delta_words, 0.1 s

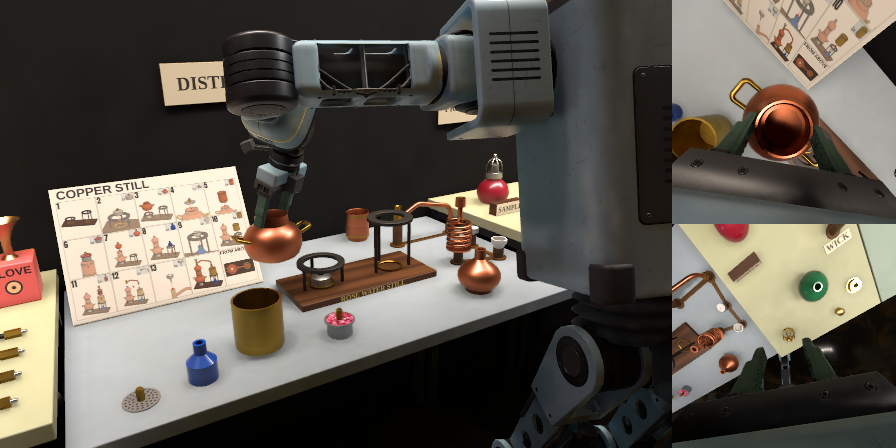R 609 130 1299, 0 100 0, 99 0 13, 50. L -148 315 1023, -30 94 17, 49 0 87, 72. Base. Camera 1257, -1 31 95, 100 4 0

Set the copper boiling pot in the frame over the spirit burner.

R down 1 tipaway 0 L right 48 away 26 cw 2 close 10 B500500500
